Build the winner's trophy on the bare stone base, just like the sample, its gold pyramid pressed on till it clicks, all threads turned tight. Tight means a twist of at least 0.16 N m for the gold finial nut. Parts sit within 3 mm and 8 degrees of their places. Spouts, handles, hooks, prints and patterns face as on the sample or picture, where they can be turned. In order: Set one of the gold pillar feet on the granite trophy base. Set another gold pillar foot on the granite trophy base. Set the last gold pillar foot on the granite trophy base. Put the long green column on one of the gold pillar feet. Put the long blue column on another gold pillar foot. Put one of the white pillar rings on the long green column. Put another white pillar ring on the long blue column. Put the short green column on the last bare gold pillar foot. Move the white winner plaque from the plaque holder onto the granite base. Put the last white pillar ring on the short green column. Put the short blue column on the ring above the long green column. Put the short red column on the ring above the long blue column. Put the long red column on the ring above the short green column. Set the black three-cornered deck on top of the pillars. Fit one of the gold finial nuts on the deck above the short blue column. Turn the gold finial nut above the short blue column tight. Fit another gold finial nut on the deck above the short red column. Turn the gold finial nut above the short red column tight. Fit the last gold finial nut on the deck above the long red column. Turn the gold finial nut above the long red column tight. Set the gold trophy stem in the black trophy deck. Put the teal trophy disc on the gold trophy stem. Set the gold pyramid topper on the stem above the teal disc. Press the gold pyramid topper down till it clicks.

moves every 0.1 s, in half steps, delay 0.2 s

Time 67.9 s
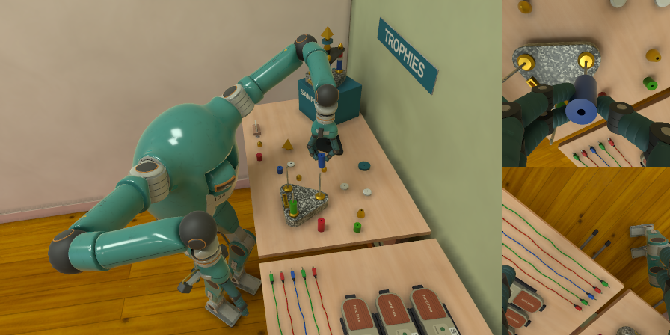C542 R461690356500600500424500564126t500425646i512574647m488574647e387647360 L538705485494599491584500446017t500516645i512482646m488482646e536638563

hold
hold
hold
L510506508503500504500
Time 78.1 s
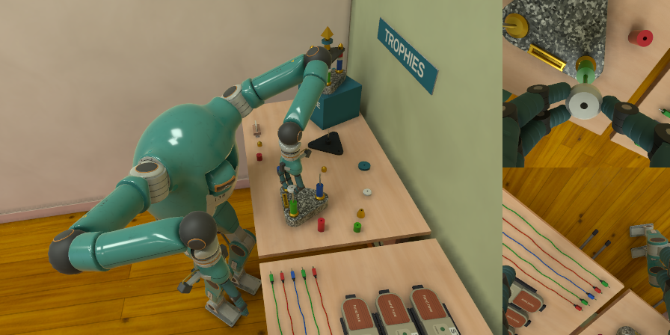C542 R461690356500600500424500565126t500425646i512574647m488574647e388648360 L511720465500600500555500416025t500521645i512478646m488479646e541636529

hold
hold
hold
L500516500
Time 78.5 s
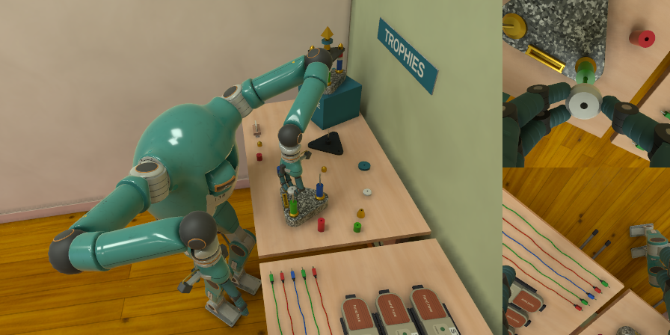C542 R461690356500600500424500564126t500425646i512574647m488574647e388648360 L511721465500600500555500416025t500521645i512478646m488479646e541637528

L500534500
L497550501e506518481
L498554499
L498544499
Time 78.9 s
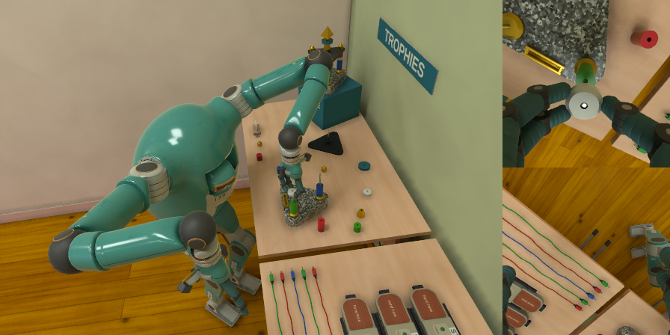C542 R461690356500600500424500565126t500425646i512574647m488574647e387647360 L511726465500600500555500416025t500521645i512478646m488479646e542640526

L497532501
L497516501
hold
hold
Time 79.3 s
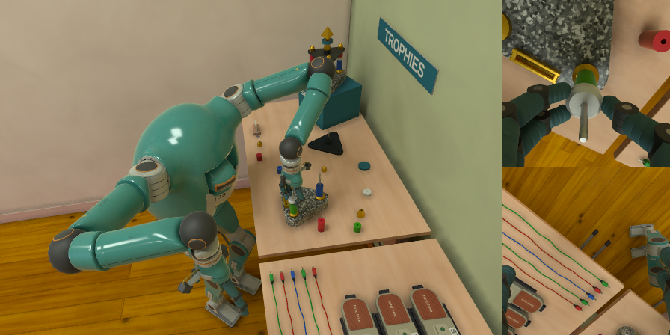C542 R461690356500600500424500564126t500425646i512574647m488574647e387647360 L511735465500600500555500416025t500521645i512479646m488479646e544643524

L498500499t500494498i500506498m500505498
Lt500499500i500500501m500500501
L498498499t500501500i500498500m500498500
Lt500502500i500497500m500497500
L500498500t500503500i500496500m500496500
L500492500t500508500i500492500m500492500
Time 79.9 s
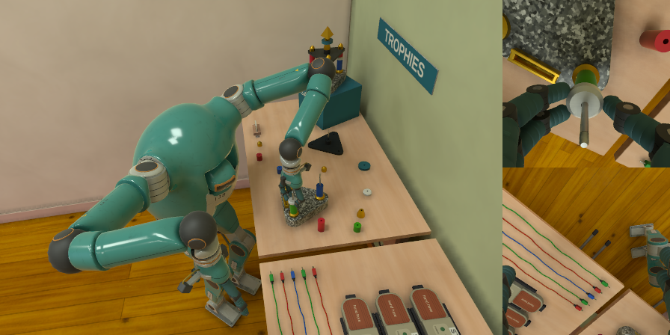C542 R461690356500600500424500564126t500425646i512574647m488574647e387647360 L511735465500600500555500416029t500524646i512477647m488477646e544643524

L500476500t500511500i500490500m500490500
L502458501
L508436502
L515420506e483456536
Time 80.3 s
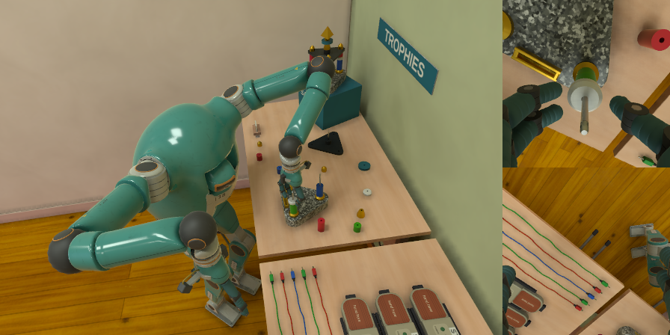C542 R461690356500600500424500564126t500425646i512574647m488574647e387647360 L511730466500600500554500416048t500534646i512468647m488468646e543641526

L532414513e484462550
L548420522e487476561
L570442531
L585472537
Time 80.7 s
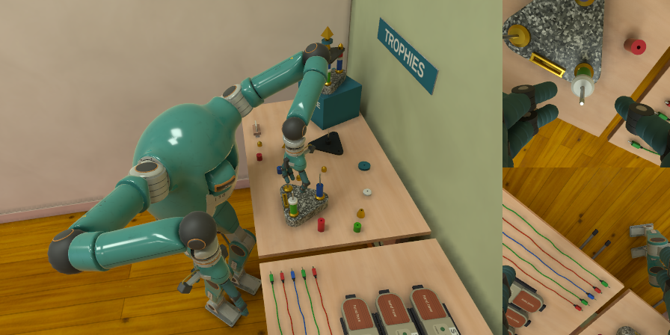C542 R461690356500600500424500565126t500425646i512574647m488574647e387647360 L518712468500600500555500416052t500535646i512466647m488466646e540633537

L592498539
L594518540
L592532541
L588540539
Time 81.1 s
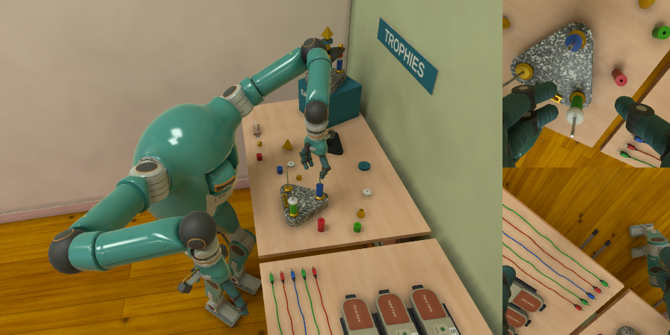C542 R461690356500600500424500564126t500425646i512574647m488574647e387648360 L537710476499600500554500416052t500535646i512466647m488466646e540638550

L586544538e502522526
L586546538
L583546536
L583550536
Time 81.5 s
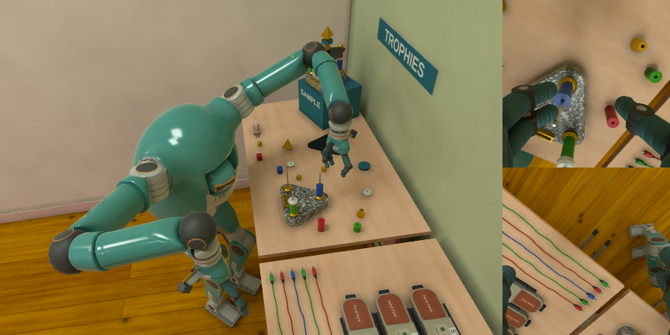C542 R461690356500600500424500564126t500425646i512574647m488574647e388648360 L557719485499600500554500416052t500535646i512466647m488466646e541644556

L580556537
L577562535
L570568531
L563574527e513534484
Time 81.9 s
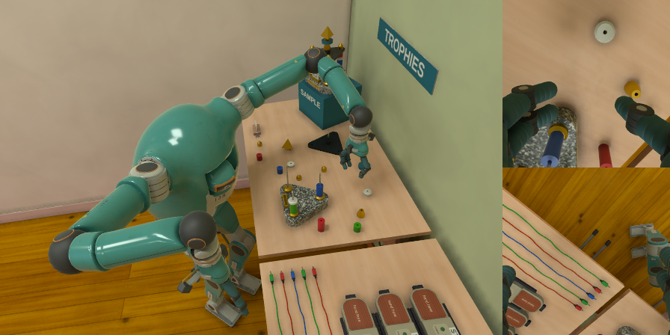C542 R461690356500600500424500564126t500425646i512574647m488574647e388648360 L575731493499600500554500416052t500535646i512466647m488466646e543651556

L548580522e514534478
L533578514
L518564508
L507542504
